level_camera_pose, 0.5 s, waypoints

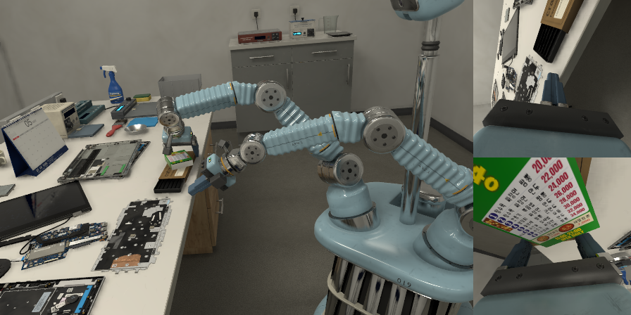R -232 491 1189, 3 86 52, -100 0 6, 85. L -165 489 903, -82 56 11, 57 80 21, 0. Camera 1231, -3 40 91, 100 8 0
R442623547503586552400500506085 L459622476418556511557580521000

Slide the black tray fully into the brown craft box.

R442623548496586552400500492082
